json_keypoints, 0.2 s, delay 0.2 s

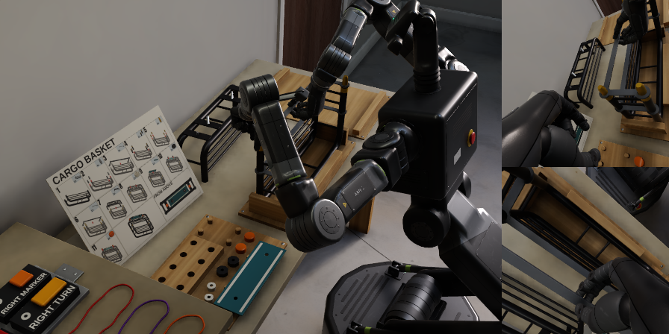R 432 60 245, 88 8 -47, -47 -5 -88, 3, tips 16 43 123, 24 60 126, 7 60 126, -10 43 56, -21 38 54. L 354 372 329, 0 0 -100, -72 69 0, 16, tips 15 -25 125, 15 -69 126, 7 -44 74, -10 -40 66, -22 -39 60. Base. Camera -332 1403 1180, 45 -66 -60, -83 -56 0
{"right": {"points": [326.3, 50.6, 301.0, 437.1, 60.5, 254.7, 426.5, 59.4, 234.7], "thumb": [16.1, 42.6, 123.2], "index": [24.3, 60.2, 126.0], "middle": [7.3, 60.4, 125.7], "ring": [-9.9, 42.5, 56.0], "little": [-20.8, 38.1, 53.7]}, "left": {"points": [353.9, 372.4, 448.8, 341.1, 384.8, 328.8, 367.2, 359.9, 328.8], "thumb": [15.3, -25.1, 124.6], "index": [14.8, -69.0, 125.7], "middle": [6.5, -43.5, 74.0], "ring": [-9.7, -40.5, 66.0], "little": [-21.5, -38.9, 59.7]}, "base": [0.0, 0.0, 0.000]}

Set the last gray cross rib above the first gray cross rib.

{"right": {"points": [326.2, 49.7, 301.0, 440.5, 60.0, 261.1, 422.9, 58.1, 227.9], "thumb": [15.0, 32.1, 124.1], "index": [23.3, 66.0, 125.7], "middle": [6.4, 66.4, 125.5], "ring": [-9.9, 42.0, 59.5], "little": [-20.8, 38.1, 56.2]}, "left": {"points": [353.9, 372.1, 448.8, 341.2, 384.5, 328.8, 367.0, 359.8, 328.8], "thumb": [15.3, -25.9, 124.6], "index": [14.7, -68.6, 125.6], "middle": [6.5, -43.6, 74.2], "ring": [-9.8, -40.6, 65.8], "little": [-20.9, -39.6, 59.4]}, "base": [-0.1, 0.1, 0.000]}
